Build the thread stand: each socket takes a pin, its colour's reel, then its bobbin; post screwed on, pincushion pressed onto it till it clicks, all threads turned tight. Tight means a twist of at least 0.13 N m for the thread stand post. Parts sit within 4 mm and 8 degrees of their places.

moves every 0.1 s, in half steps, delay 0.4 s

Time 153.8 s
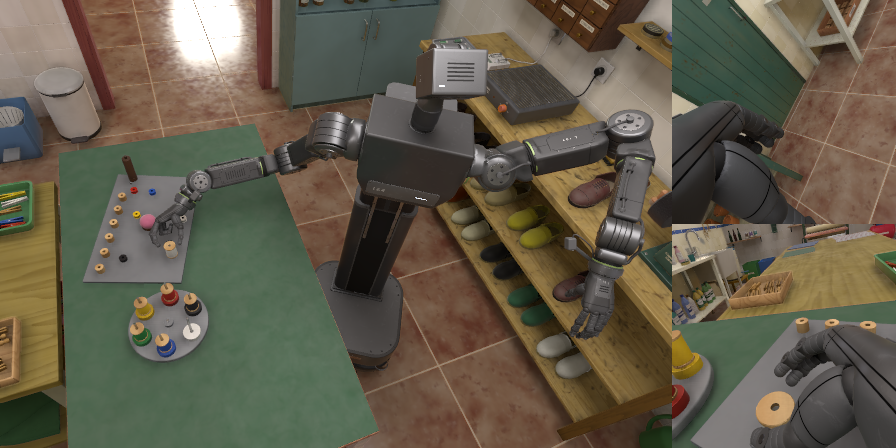C552 R409770430514562423402497479046t513510604i520568605m505569605r491534555l482533549e492745501 L658703356500600500518500598080t513510603i518411604m503410605r489410602l476412586e692647447

R501492496534484523500
R503492495534484523500
R504492497536486523500
R504492497536486523500
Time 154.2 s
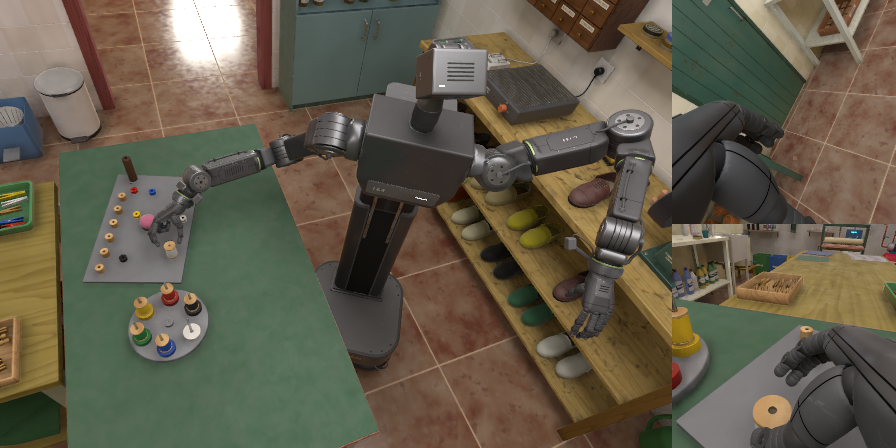C552 R409769430511577437405489470046t513510604i520568605m505569605r491534555l482533549e489740505 L658703356500600500518500598080t513510603i518411604m503410605r489410602l476412586e692647447

R505492495534484523500
R505494495534484523500
R507494495534484523500
R508496497534486523500
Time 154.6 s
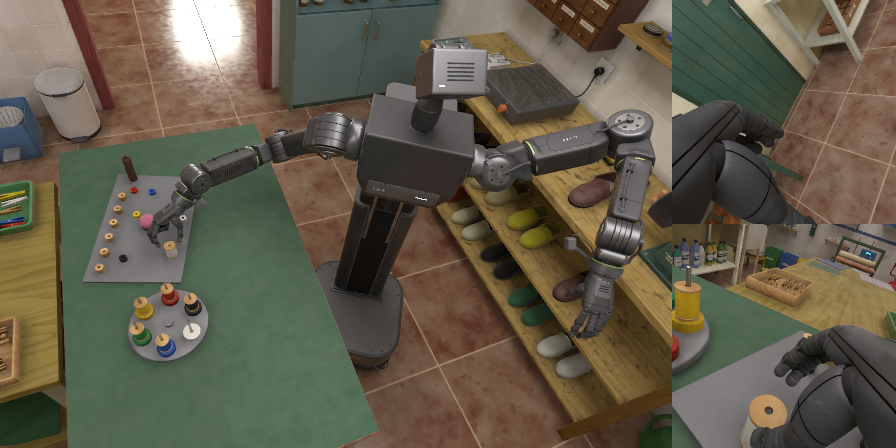C552 R409768430504590457411483458046t513510604i520568605m505569605r491534555l482533549e485737507 L658703356500600500518500598080t513510603i518411604m503410605r489410602l476412586e692647447

R508498499531488520500
R506498499522490515500
R504500499513494508500
hold
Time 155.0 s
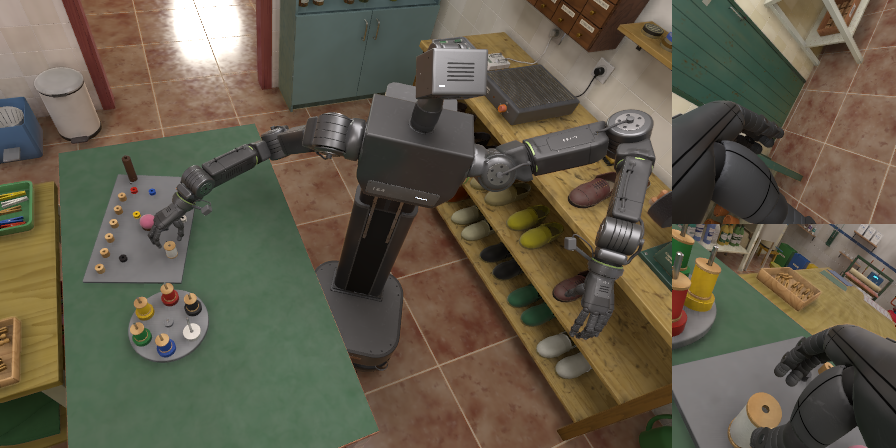C552 R409767430495596474417481447046t513510604i520568605m505569605r491534555l482533549e483734507 L658703356500600500518500598080t513510603i518411604m503410605r489410602l476412586e692647447

hold
hold
R497516496t500502500i500498500m500498500l501499501
R495532495t500505500
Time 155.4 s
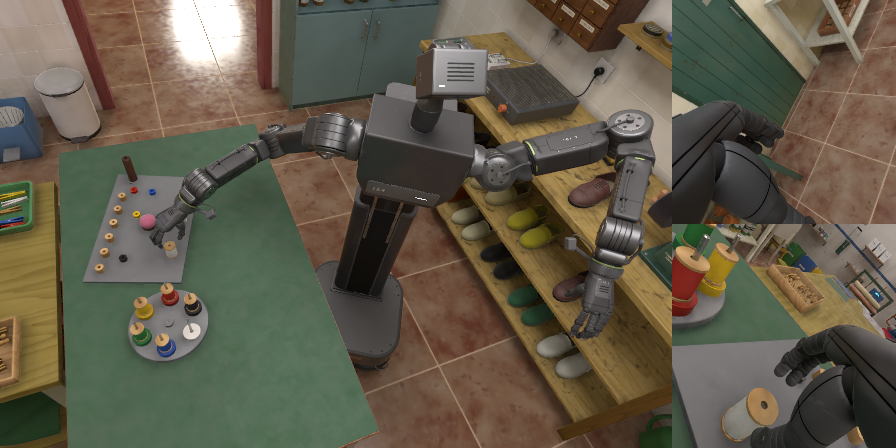C552 R410767430486598489423482439046t513510604i520568605m505569605r491534555l482533549e481733508 L658703356500600500518500598080t513510603i518411604m503410605r489410602l476412586e692647447

R495544495t500502500i500499500
R496542499
R498530500t500499500
R500514502
hold
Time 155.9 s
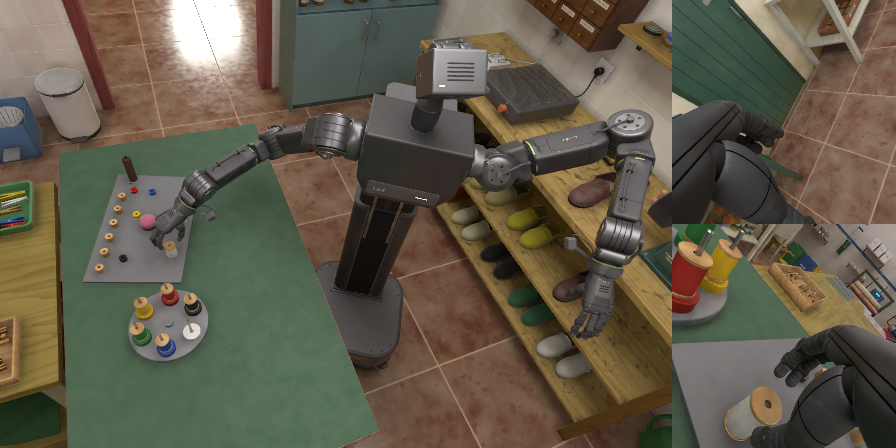C552 R410769430486598489423482439044t513511604i520567605m505568605r491534555l482533550e481733507 L658703356500600500518500598080t513510603i518411604m503410605r489410602l476412586e692647447

hold
hold
Rt500503500i500497500m500497500
Rt500505500i500495500m500495500
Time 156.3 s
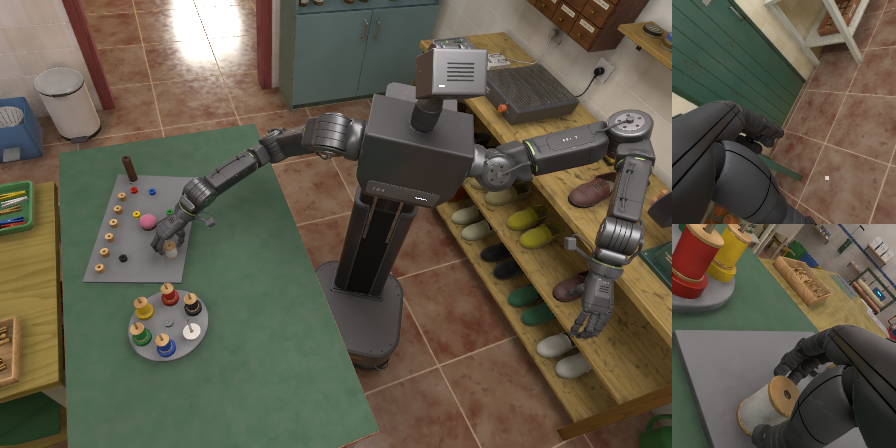C552 R409775429486598489423482439042t513512604i520567605m505567605r491534555l482533550e481735505 L658703356500600500518500598080t513510603i518411604m503410605r489410602l476412586e692647447

Ri500495500m500495500
Rt500504500i500495500m500495500
Rt500504500i500495500m500495500
Rt500504500
Rt500502500i500499500m500499500
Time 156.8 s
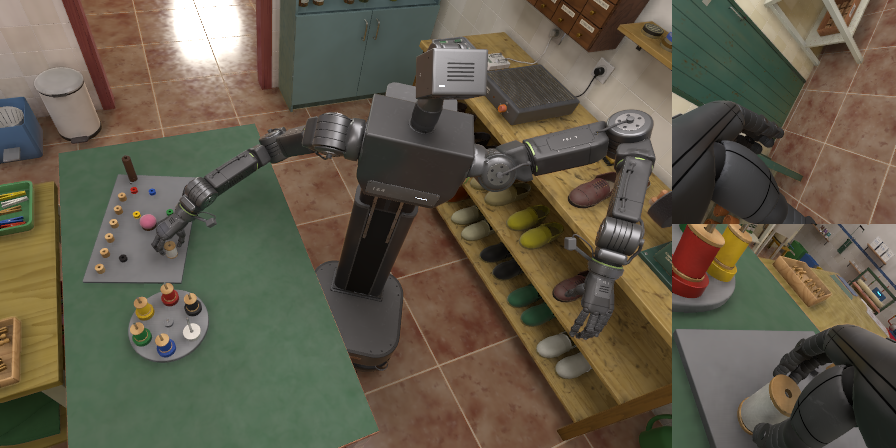C552 R409775429486598489423482439037t513515604i520564605m505564605r491534555l482533550e482735505 L658703356500600500518500598080t513510603i518411604m503410605r489410602l476412586e692647447

Rt500507498i499498499m500497498r500500499l500500499
Rt501511498i499496499m500495498r500500497l500500498
Rt501511498i499495499
R500496500t501511498i500494499m500494499l501500498
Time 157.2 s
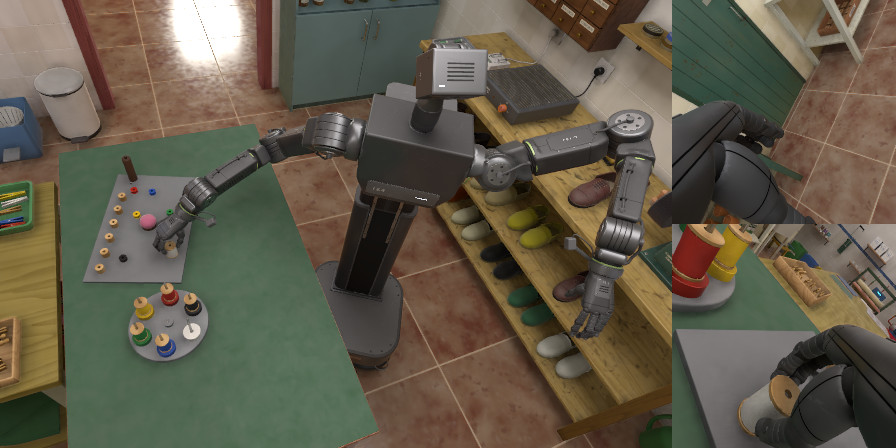C552 R409775429486598489423482439029t513518605i520559606m505559606r491534555l482533550e482735505 L658703356500600500518500598080t513510603i518411604m503410605r489410602l476412586e692647447

R503482495500498500500i500493499m500493499r500500498l501500498
R506466485500494500500m500493498r500500498
R515448462500490500500t501512498i499494499r500500498l500500498
R523436438498486500500
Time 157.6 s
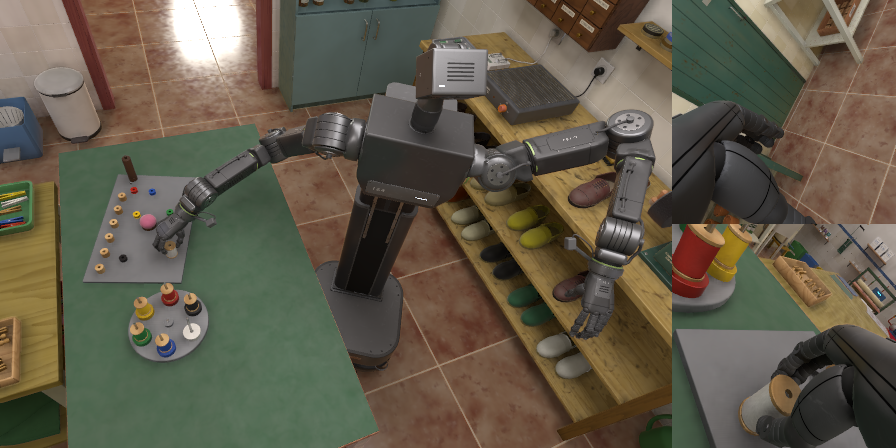C552 R409775429486598489423482439027t513519604i520559605m505559605r492534554l482533549e482735505 L658703356500600500518500598080t513510603i518411604m503410605r489410602l476412586e692647447

R532430417498482500500t501511497i499496498m500495498r500500498l500500498
R537428406500480500500t501510498i499496499r500500498
R538430402500480500500t500508498i500497499m500496499l500501499
R538430400500480500500t500511497i500495499m500495498r500501499l500501499e438474448
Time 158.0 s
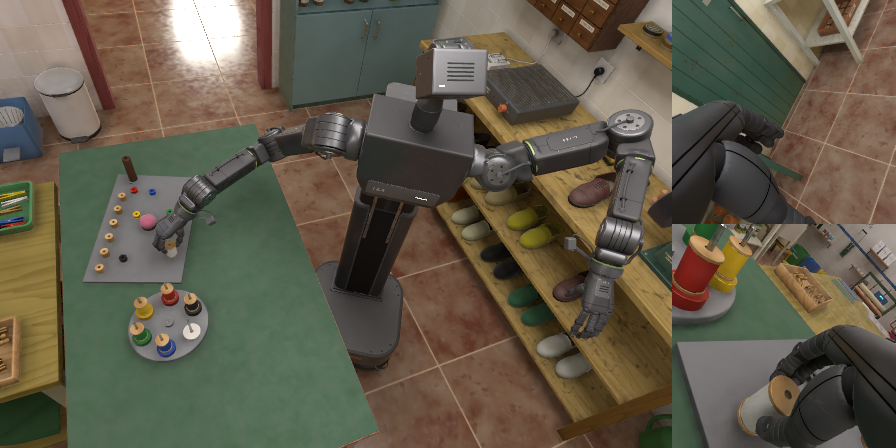C552 R410771427487598489424482437026t513519605i520558605m505558605r492534551l483533546e480734505 L658703356500600500518500598080t513510603i518411604m503410605r489410602l476412586e692647447

R540430399500480500500t501512497r500501499
R540428401500480500500i499495499m499494498l500501499
R540428401500480500500r500501499
R540430401498480498500
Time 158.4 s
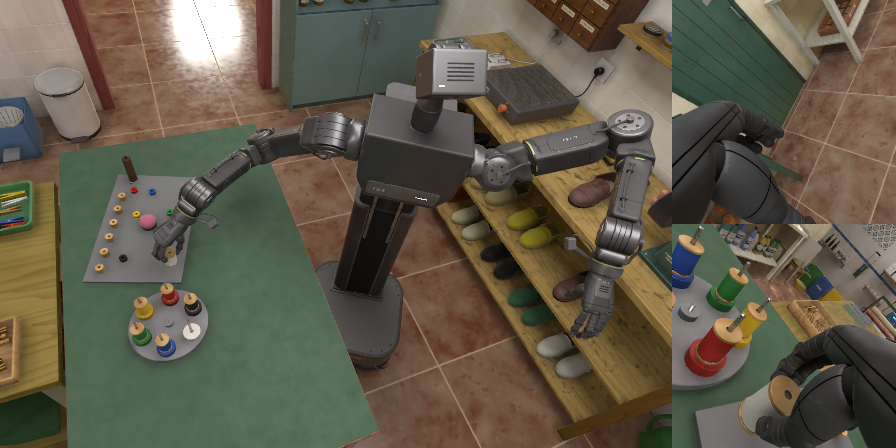C552 R416759411487598487432482429027t513519605i520558605m506558605r492533549l482533544e472731499 L658703356500600500518500598080t513510603i518411604m503410605r489410602l476412586e692647447

R540430401498480498500
R540434399498478498500
R540454399498476500500
R537482404498472500500r499501499l500501500
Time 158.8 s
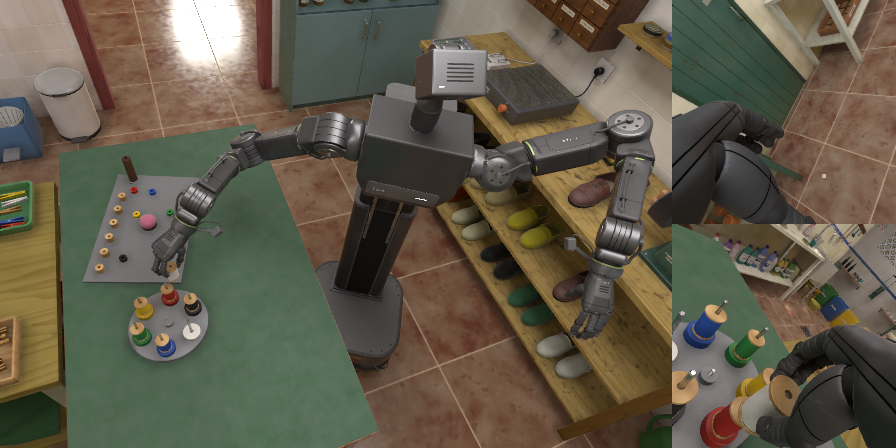C552 R423747394489598486440482422026t513519604i520558605m505559605r492534548l482534543e461726489 L658703356500600500518500598080t513510603i518411604m503410605r489410602l476412586e692648447

R530528427498472500500
R519562453498474498500
R511574478498480498500
R505562491
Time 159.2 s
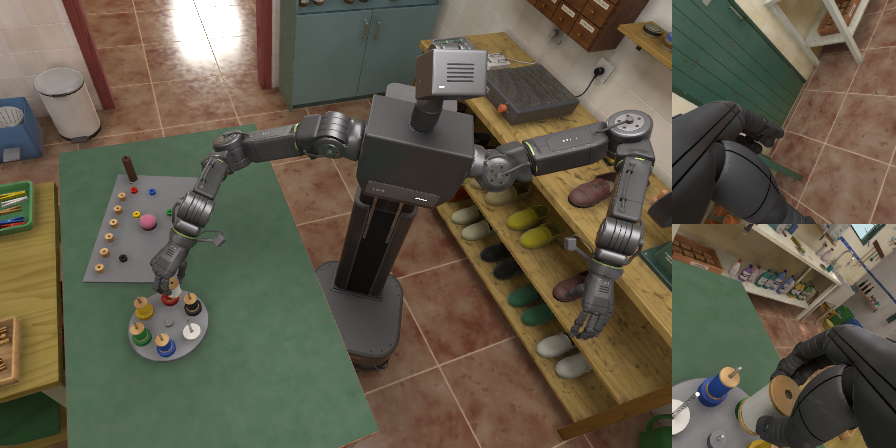C552 R429736376491598485451482415026t513519604i520558605m505558605r492535548l482534543e451716475 L658703356500600500518500598080t513510603i518411604m503410605r489410602l476412586e692648447

R502538500498494500500
hold
hold
hold
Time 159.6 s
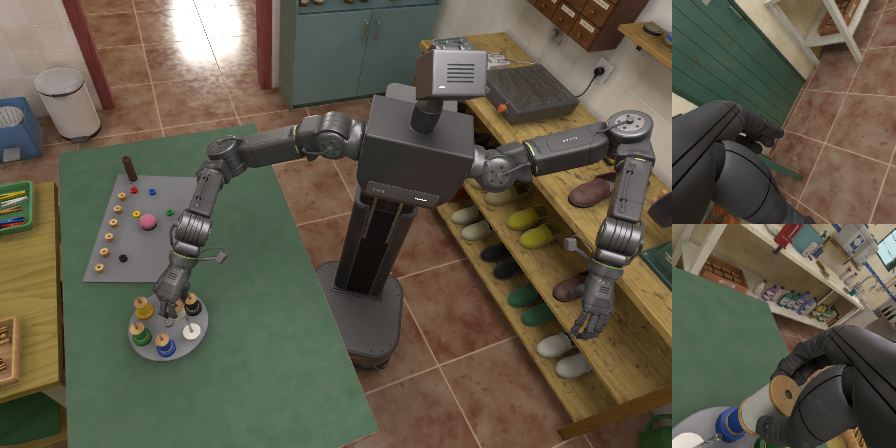C552 R433742366493598484463482409026t513519604i520558605m505558605r491536547l481535543e450716468 L658704356500600500518500598080t513510603i518411604m503410605r489410602l476412586e692648447

hold
hold
hold
R501498504
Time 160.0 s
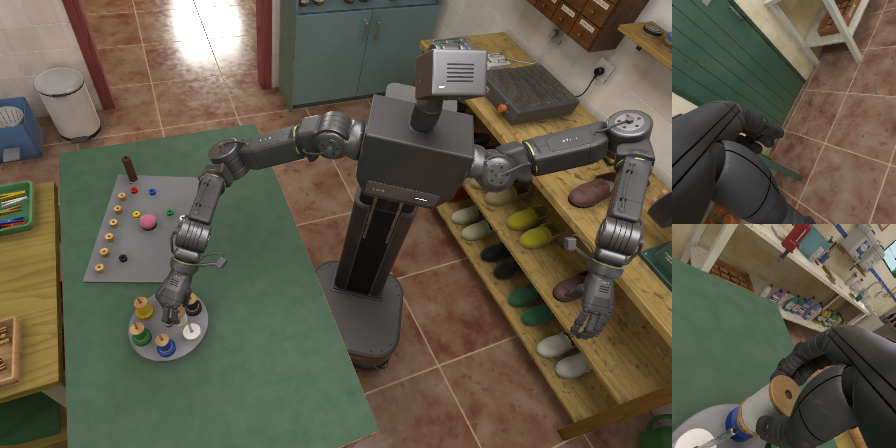C552 R433748365494598483467482408026t513519604i520558605m505558605r491536547l481535543e451718468 L658703356500600500518500598080t513510603i518411604m503410605r489410602l476412586e692648447

Rt500512498
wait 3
R509504509504500497500
R516510516507500495500
R516516516509500495500
R512520512
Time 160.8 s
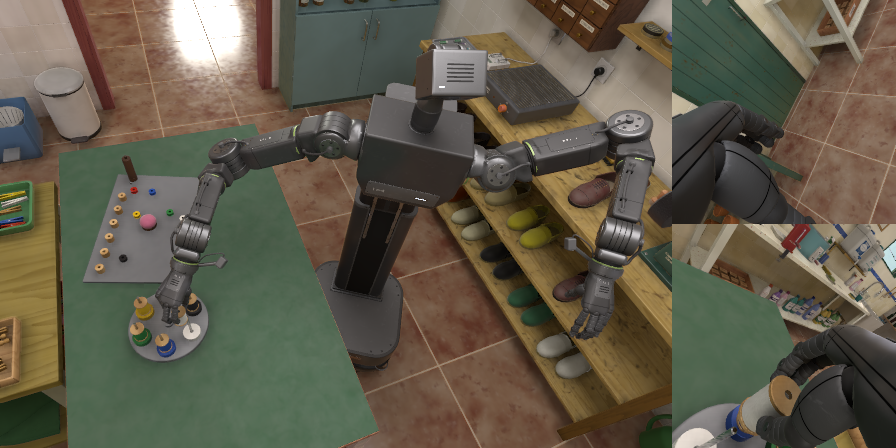C552 R433748365494598483466482408026t513519605i520558605m505558605r491536547l481535543e451718469 L658703356500600500518500598080t513510603i518411604m503410605r489410602l476412586e692648447

R505526507
R503536504
R502552500
R504566497
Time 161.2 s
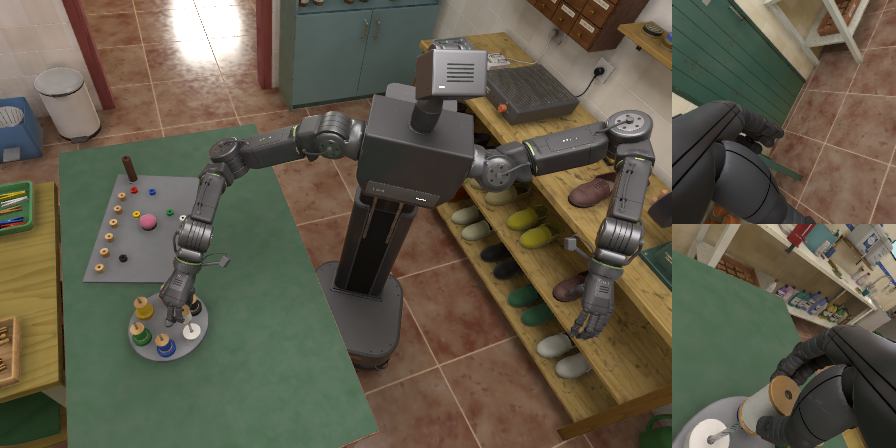C552 R435750367496599486466485407026t513519605i520558605m505558605r491536547l481535543e451717469 L658703356500600500518500598080t513510603i518411604m503410605r489410602l476412586e692648447

R504570497
R504564499
R502548502
R500534502
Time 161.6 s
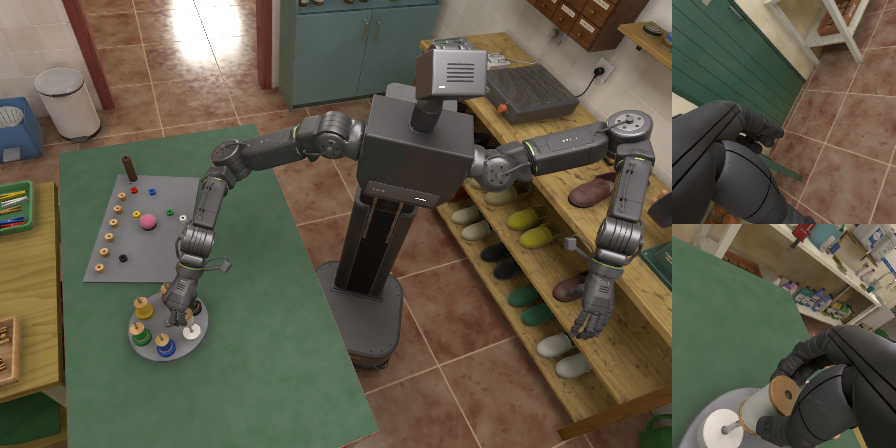C552 R436757367497599487466487407026t513519605i520558605m505558605r491536547l481535543e452720469 L658703356500600500518500598080t513510603i518411604m503410605r489410602l476412586e692648447

R500518502
hold
hold
hold
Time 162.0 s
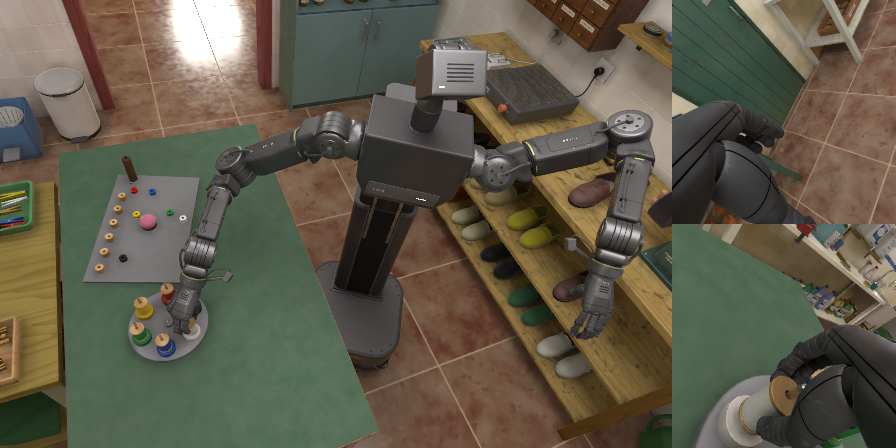C552 R436768367497599487466487407026t512519605i520558605m505558605r491536547l481535543e456725469 L658703356500600500518500598080t513510603i518411604m503410605r489410602l476412586e692648447

R500498502500502500500t500509498i499496499m501496499
R500498502500506500500t500503500i500499500m500499500
R500498502500508500500t500499500i500501500m500501500
R500498502500510500500t500499500i500501500
R500500502500510500500t500498500i500502500m500502500
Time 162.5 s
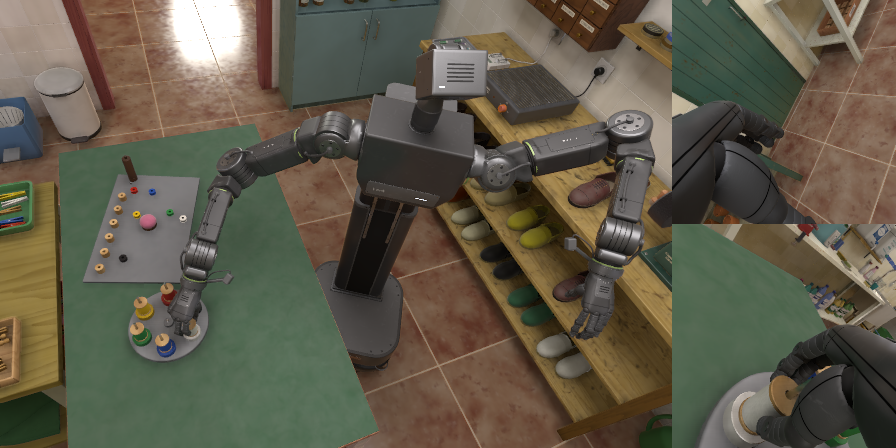C552 R436770367497599487466487407026t512519605i520558605m505559605r491536547l481535543e456726468 L658703356500600500518500598080t513510603i518411604m503410605r489410602l476412586e692648447

R500496502500508500500t500498500i500503500m500502500
R500476502500506500500t500495500i500506500m500505500r500499501l500499501
R498452502t500495500i500506500m500505500r501498503l500500502
R484424514502504500500m500504500r500499505l500499503
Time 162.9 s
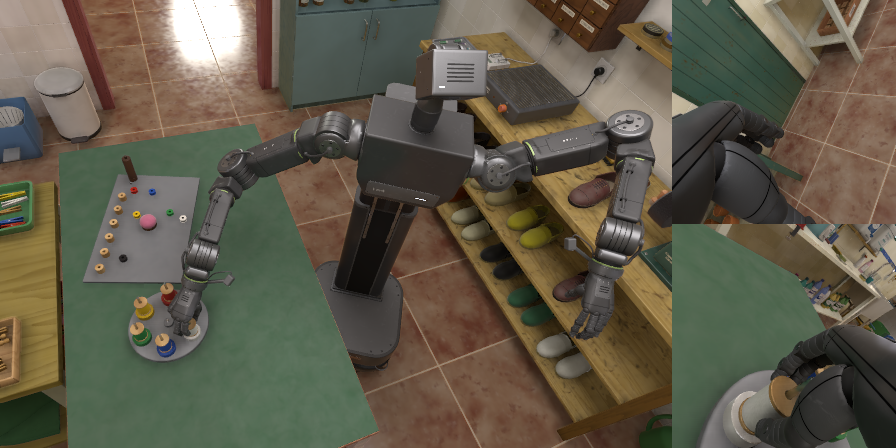C552 R436769367496599487462487409030t512517605i520559605m505560605r491536547l481535543e457727468 L658703356500600500518500598080t513510603i518411604m503410605r489410602l476412586e692648447

R466410531504508499500l501498505
R440424557504510497500r500500502
R418448576504510497500r500500502l500500502
R402476589504510497500l500500501
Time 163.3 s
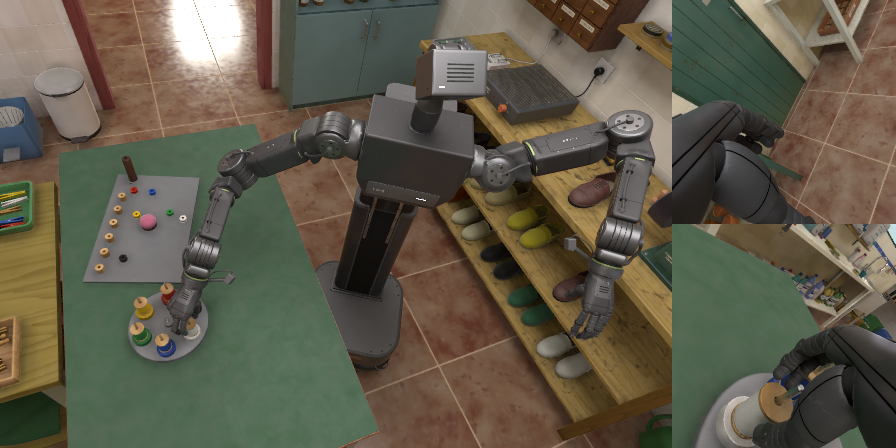C552 R436765367496599488458487410040t512513605i520565605m505565605r492534549l481535544e457727468 L658703356500600500518500598080t513510603i518411604m503410605r489410602l476412586e692648447

R396488594506510497500r500500502l500500501
R395498596506510499500
R395500596506510499500r500500502
R393504596506510499500l501500501
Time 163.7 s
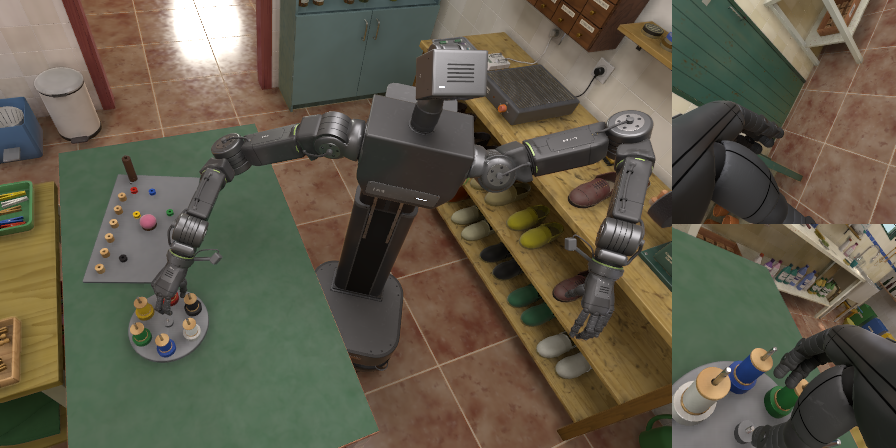C552 R426753377496599490453489412042t512512605i520566605m505566605r491534553l482533548e452718474 L658703356500600500518500598080t513510603i518411604m503410605r489410602l476412586e692648447

R393508598506510499500
R393516598506510499500
R395526596506510499500
R400542591506512499500
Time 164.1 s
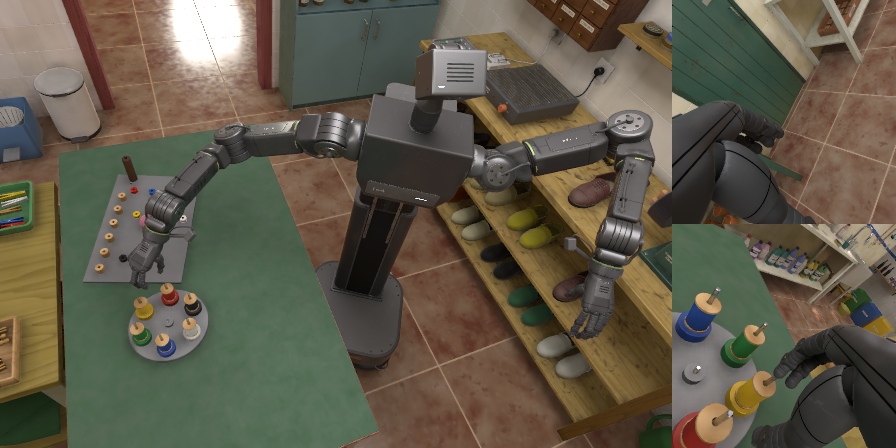C552 R410752391497600492449492414042t512512605i520566605m505566605r491534555l482533549e452715483 L658703356500600500518500598080t513510603i518411604m503410605r489410602l476412586e692648447

R407558586506514499500
R423580572508514499500
R441594555506512499500
R464588533506508499500
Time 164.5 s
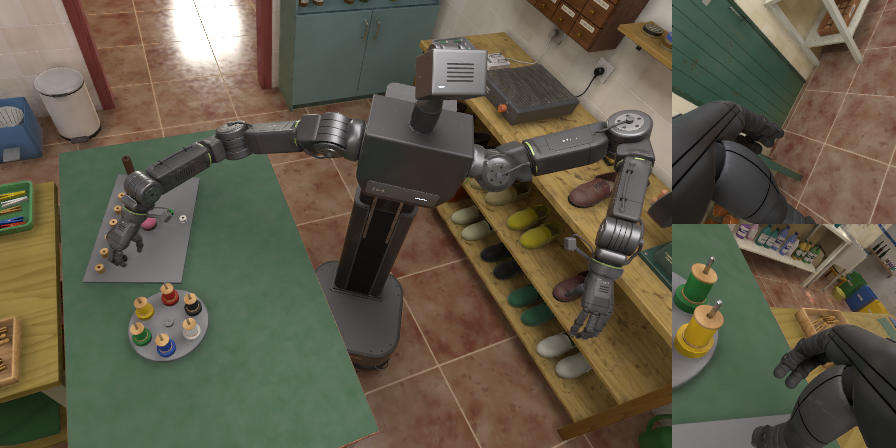C552 R390755409499600495444496417042t512512605i520566605m505566605r491534555l482533550e453715485 L658703356500600500518500598080t513510603i518411604m503410605r489410602l476412586e692648447

R482572519504506499500
R495544507
hold
hold
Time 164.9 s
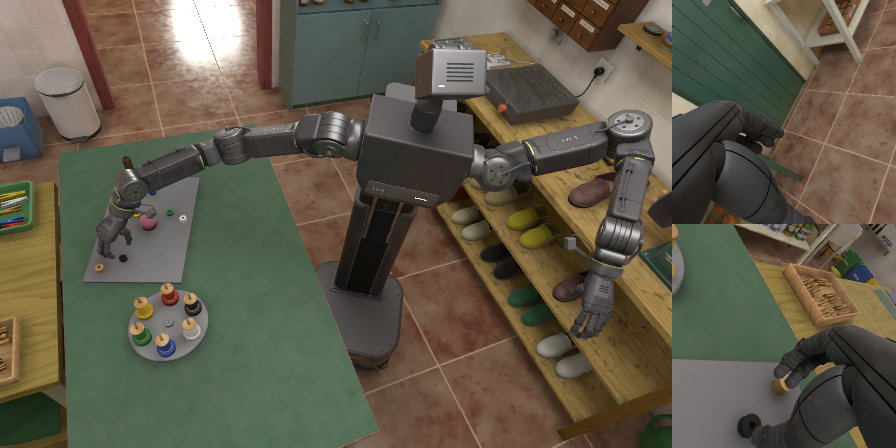C552 R377768421500600499438499422042t512512605i520566605m505566605r491534555l482533550e452716481 L658703356500600500518500598080t513510603i518411604m503410605r489410602l476412586e692648447

hold
hold
R502510502500502502500t501505500i500495500m500495500
R505522503
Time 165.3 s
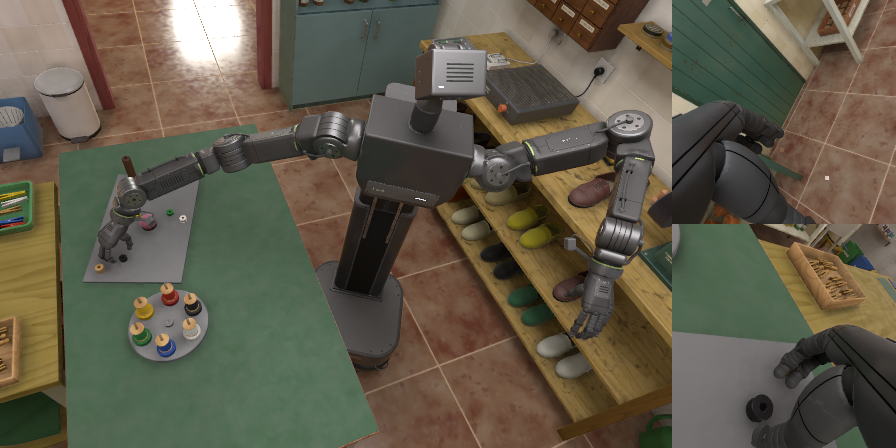C552 R376776422501600500436500423042t512512605i520566605m505566605r491534555l482533550e452718476 L658703356500600500518500598080t513510603i518411604m503410605r489410602l476412586e692648447

R505528503t500505500i500495500m500495500
R502526502t500504499i500499500m500499500
R502518502t500508498i500497499m500496499r500500498l500500498
Rt500501500i500499500m500499500r500499500l500499500
Rt500504500i500497500m500497500r500500499l500500499
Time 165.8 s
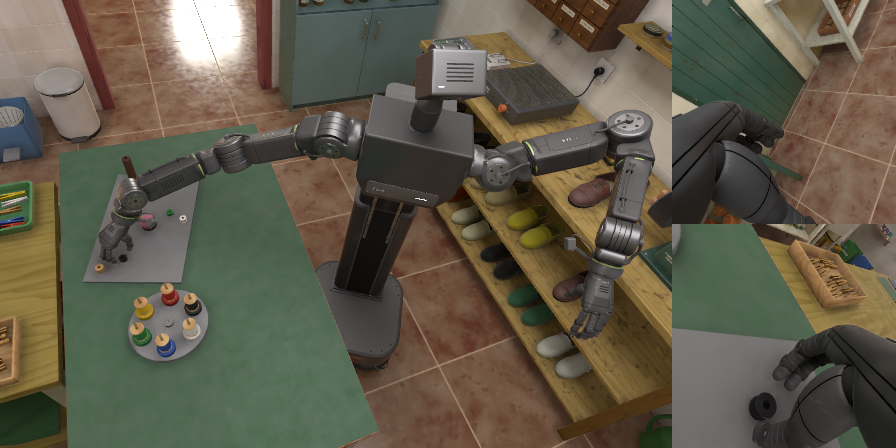C552 R376778422500600500436500423035t513515605i520563605m505563605r491534555l482533550e453719476 L658703356500600500518500598080t513510603i518411604m503410605r489410602l476412586e692648447

Rt500497501i500501501m500501501r500500501l500500501
Rm500501500
Rt500501500i500498500m500497500
Rt500505500i500494500m500495500
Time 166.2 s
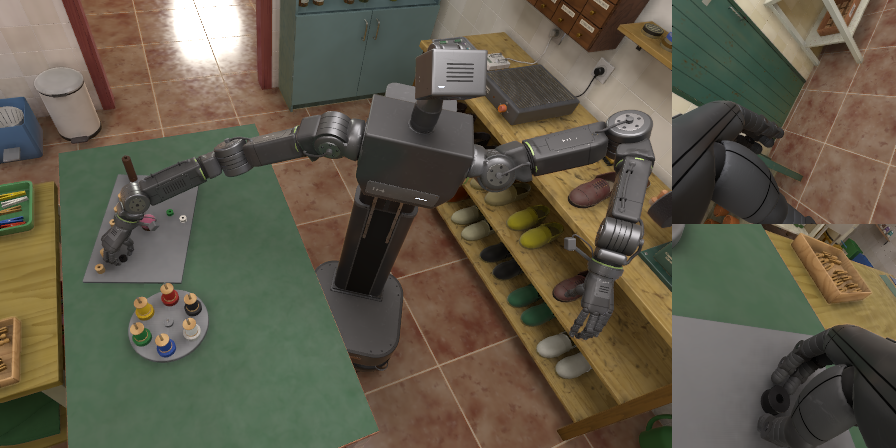C552 R376781422500600500436500423026t513521604i520560605m505560605r491534555l482533549e454721475 L658703356500600500518500598080t513510603i518411604m503410605r489410602l476412586e692648447

Rm500495500
Rt500505500i500494500m500495500
Rt500504500i500494500m500495500
Rt500500499i500494500m500495500
Rt500504499i499498499m500499499
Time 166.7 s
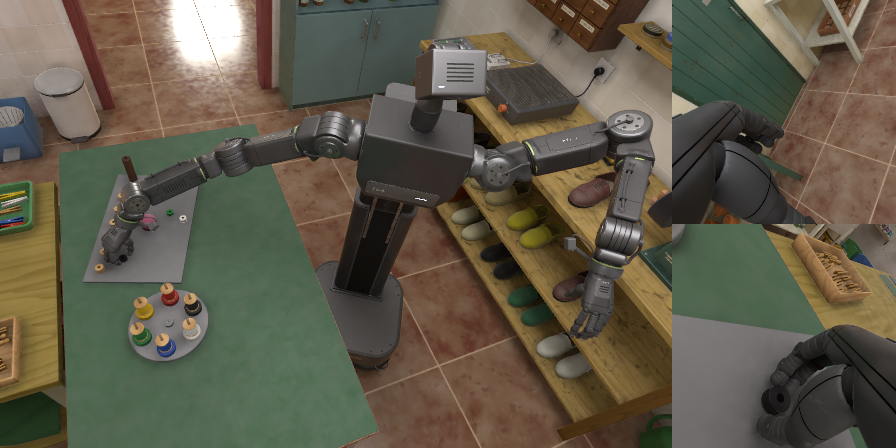C552 R376781422500600500436500423025t513520605i520559605m505558605r492534555l482533550e454721475 L658703356500600500518500598080t513510603i518411604m503410605r489410602l476412586e692648447

Rt501508498i499498498m500498498r500500498l500500498
R502496500
R505482495i500497499r500500497l501500498
R512466488500496500500m500497499l501500498e495482521
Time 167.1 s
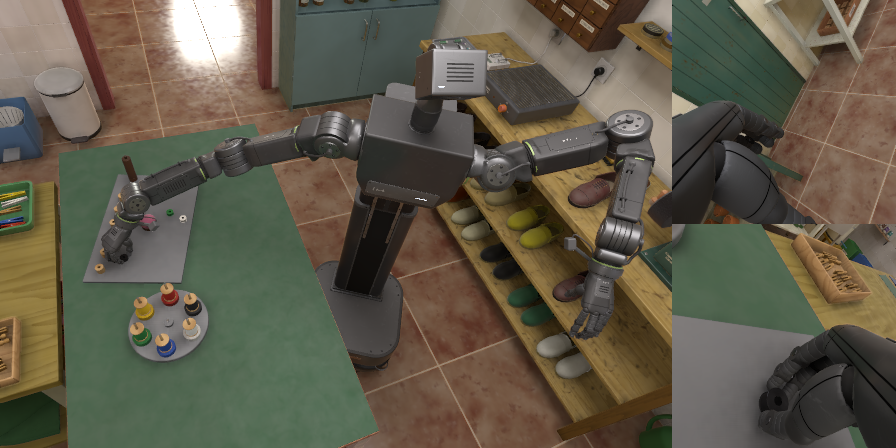C552 R376781422500600500436500423016t513523605i520552606m505552606r492534555l482533550e454721475 L658703356500600500518500598080t513510603i518411604m503410605r489410602l476412586e692648447

R530450469500492500500r500500498
R551444448500490500500
R567440432500488500500i499496499r500501498l500501498
R578442422500486498500
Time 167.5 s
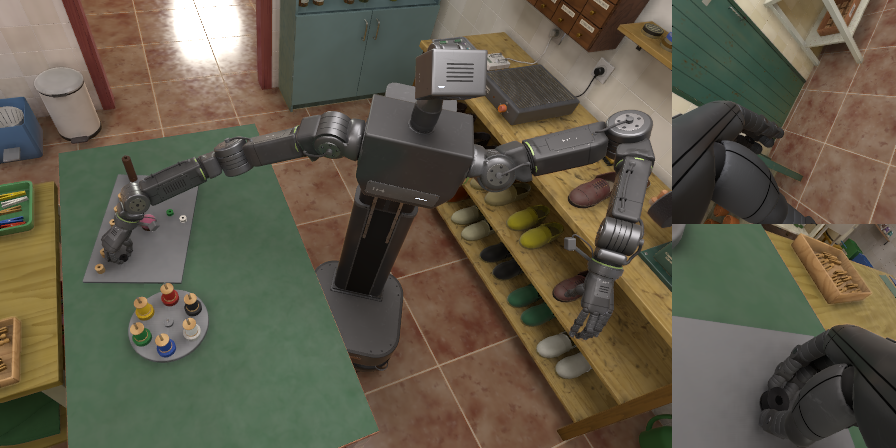C552 R376781422500600500436500423015t513525604i520553605m505553605r492534553l482533548e453720475 L658703356500600500518500598080t513510603i518411604m503410605r489410602l476412586e692648447

R581442420500484498500
R586442421498484498500
R591442428498484500500
R596444436498486498500
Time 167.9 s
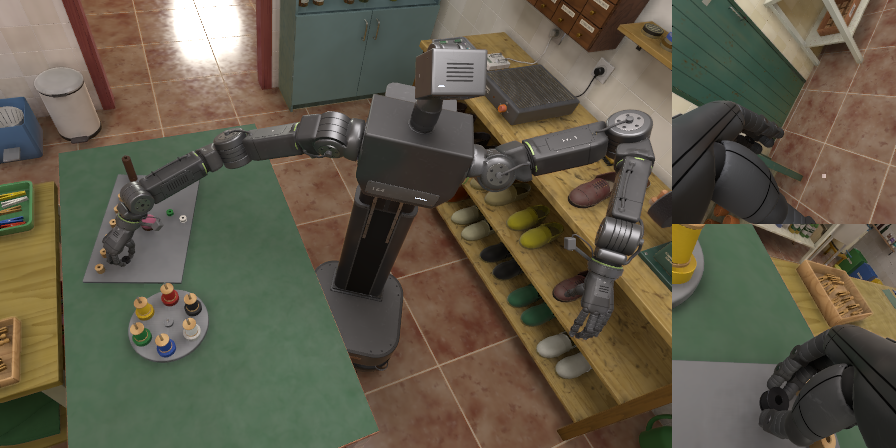C552 R383772414499600501440500420015t513525604i520552605m505552605r492534551l482533546e453717480 L658703356500600500518500598080t513510603i518411604m503410605r489410602l476412586e692648447

R601442441500486498500
R603442447500486498500
R606444452500484498500
R609450458500484498500
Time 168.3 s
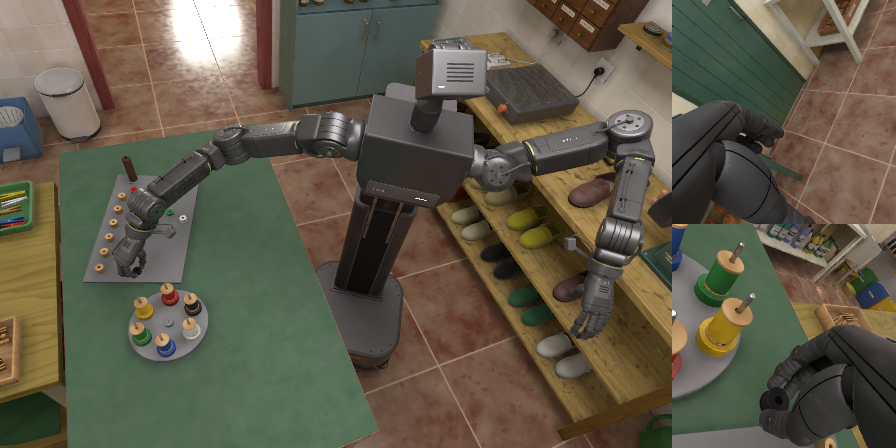C552 R397762401499600501447500415015t513525604i520552605m505552605r492535550l482534545e452715481 L658703356500600500518500598080t513510603i518411604m503410605r489410602l476412586e692648447

R604472463500482498500
R590498469500482498500e497496492
R562522479498486498500e499500494
R535532489498490498500e502506498
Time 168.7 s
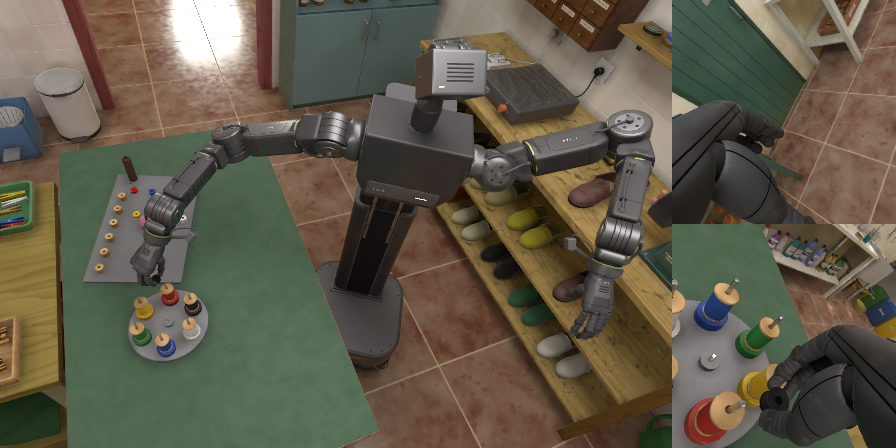C552 R412754392499600501453500412015t513525604i520552605m505552605r492535550l482534545e451713481 L658703356500600500518500598080t513510603i518411604m503410605r489410602l476412586e692648447

R514526496
R504514501500496500500
hold
hold
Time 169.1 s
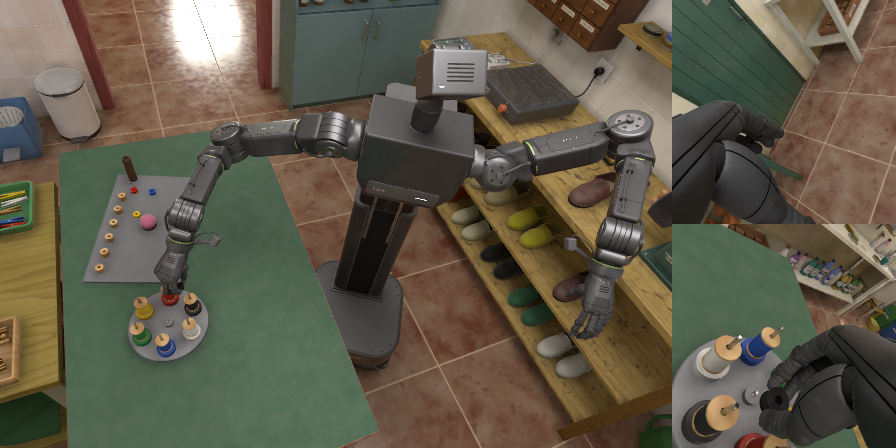C552 R430751385499600501463501407015t513525604i520552605m505552605r492535550l482534545e451712480 L658703356500600500518500598080t513510603i518411604m503410605r489410602l476412586e692647447

hold
R507506505500500498500
R511514506
R511520506498500498500
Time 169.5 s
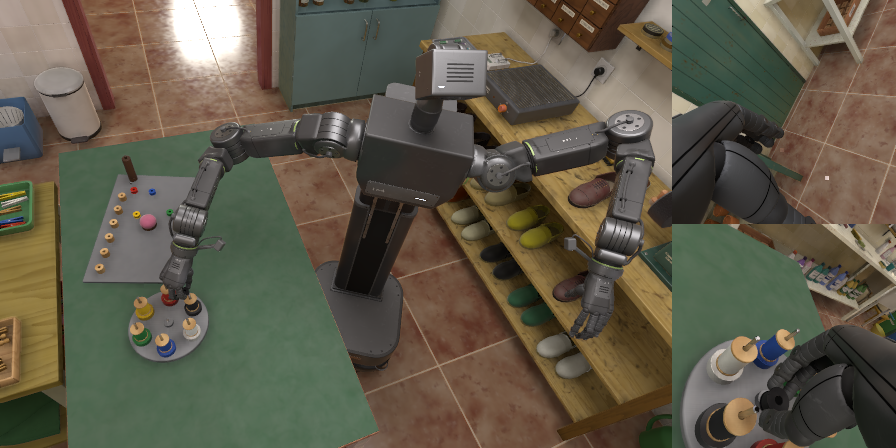C552 R432755384500600500466500406015t513525604i520552605m505552605r492535550l482534545e451713480 L658703356500600500518500598080t513510603i518411604m503410605r489410602l476412586e692648447

R507522505
R505528503
R502532502
R502532500
R500526500
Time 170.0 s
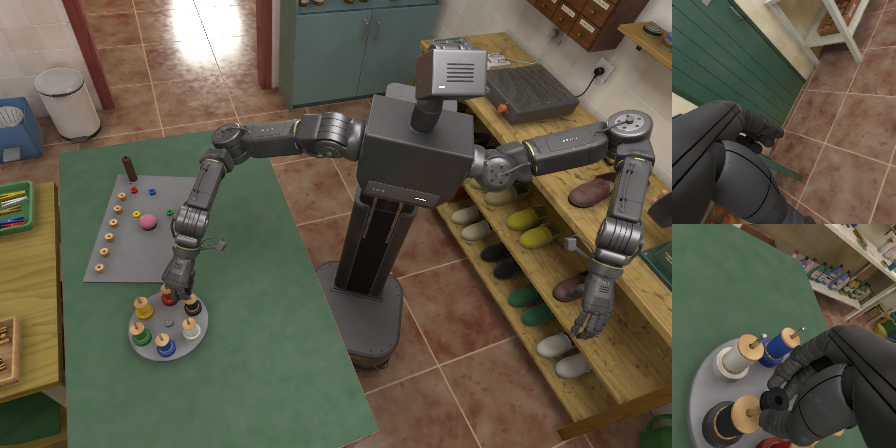C552 R433756384500600500466500406015t513525604i520552605m505552605r492535550l482534545e451714480 L658703356500600500518500598080t513510603i518411604m503410605r489410602l476412586e692648447

R500514502
hold
hold
R502500502
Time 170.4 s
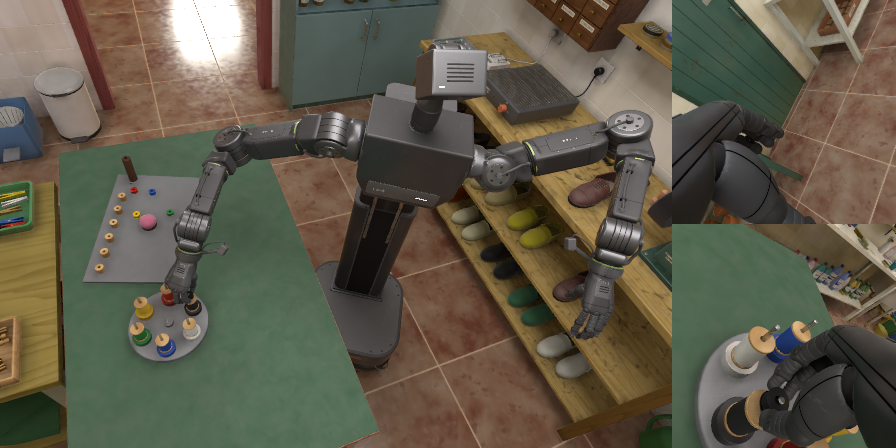C552 R433761384501600500466500406015t513525604i520552605m505552605r492535550l482534545e453717480 L658703356500600500518500598080t513510603i518411604m503410605r489410602l476412586e692648447

Rt499507498r500501499
Rt500505499i500497500m500498500r500500499
R500500502500504500500t500502500i500499500m500499500r500499500
R500500502500506500500t501499500i500501500m500501500r500500501
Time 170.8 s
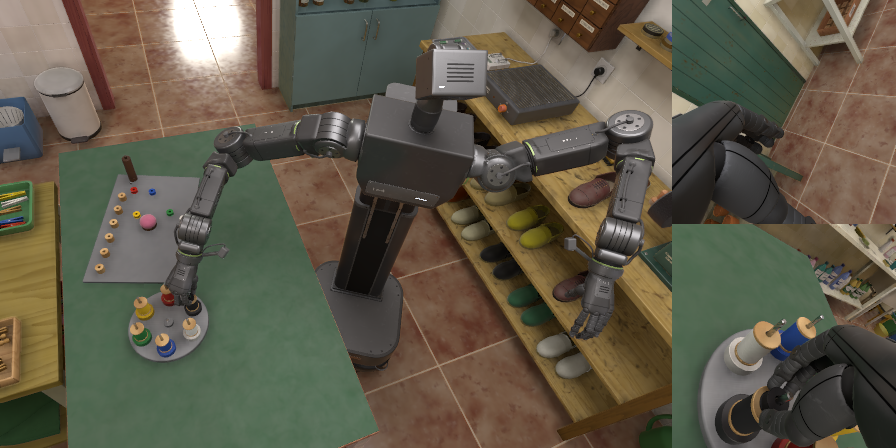C552 R433764384501600500466500406015t513525604i520552605m505552605r492535550l482534545e453718480 L658703356500600500518500598080t513510603i518411604m503410605r489410602l476412586e692648447

R500500502500510500500t501499500i500502500
R500496502500510500500t500498500i500502500m500502500
R500480502500508500500t500498500i500503500m500503500
R497458505500506500500t500495500i500506500m500506500r500500501l500500501
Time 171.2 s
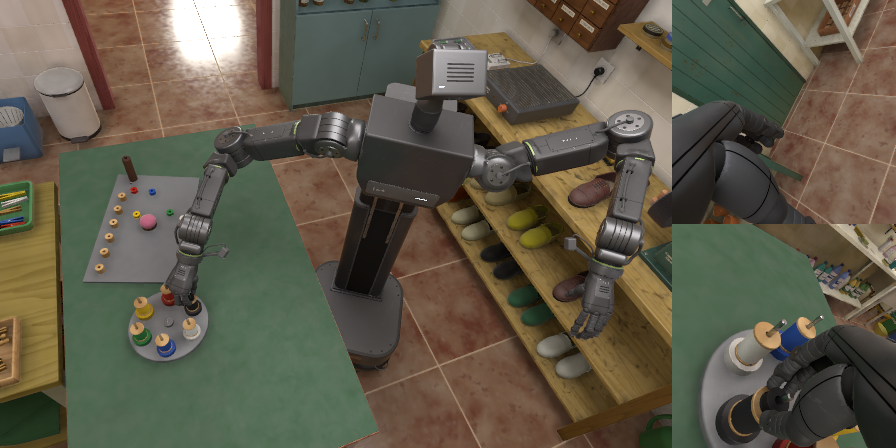C552 R434764384500600499465500406016t512524605i520552606m505553605r492534550l482534545e453718480 L658703356500600500518500598080t513510603i518411604m503410605r489410602l476412586e692648447

R486430514500510500500t500496500r500500502l500499502
R471414526500516500500m500504500l500498502
R446422546500522500500r500500502l500499502
R424442563500522500500
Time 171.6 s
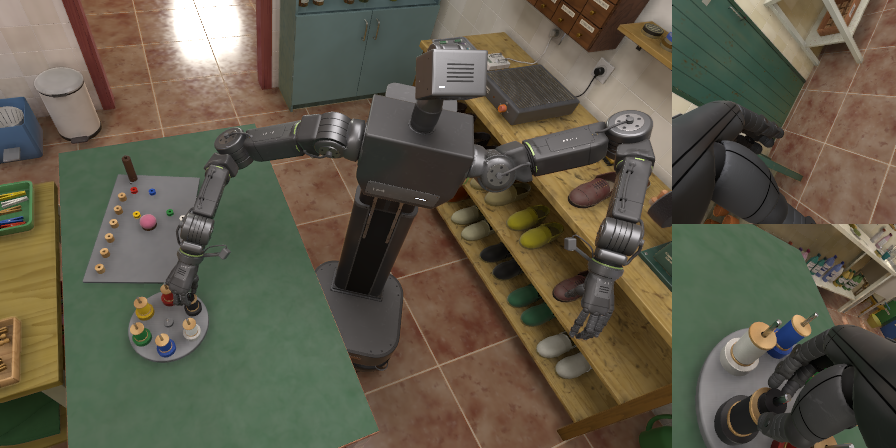C552 R433762384500600499460500408021t513522605i520555606m505555605r492535551l482534545e453718480 L658703356500600500518500598080t513510603i518411604m503410605r489410602l476412586e692648447

R406468578500522500500r500500502l501500501
R399486585500520500500l501500501
R398496590502520500500l500500501
R400500593502520502500r500499501l500500501
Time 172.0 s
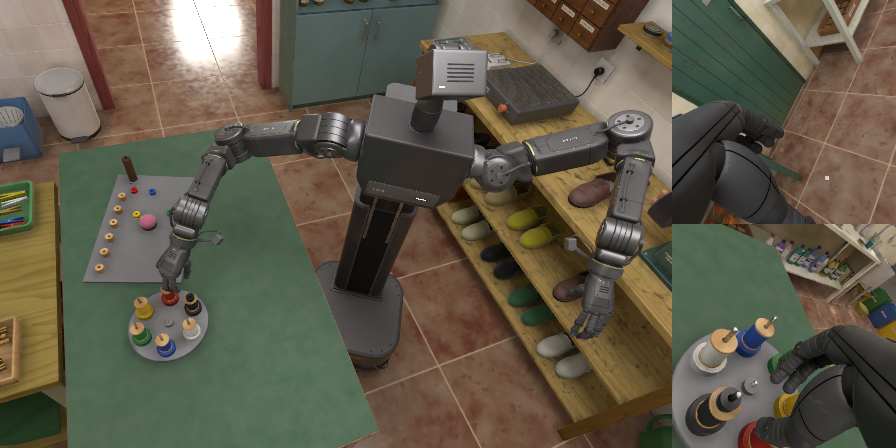C552 R428749389501600499452500413029t513518605i520560606m505560605r492535553l482532548e452715483 L658703356500600500518500598080t513510603i518411604m503410605r489410602l476412586e692648447

R405500597502520502500l500500501
R410502602502520502500
R416500607500520502500e514502528
R421502612500520502500e514500530
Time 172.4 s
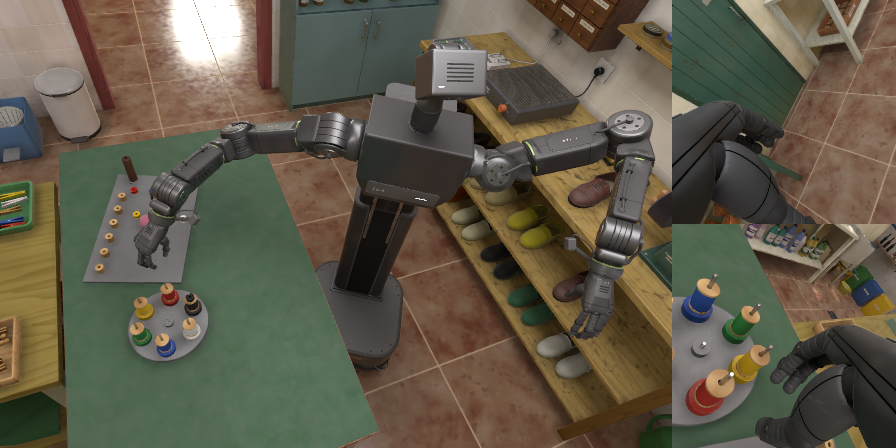C552 R411746403501600499441500419029t513518605i520560606m505560605r492535554l482532549e455717488 L658703356500600500518500598080t513510603i518411604m503410605r489410602l476412586e692648447

R428500616500520502500
R434500619502520502500
R441500622502520502500
R443504621502520502500
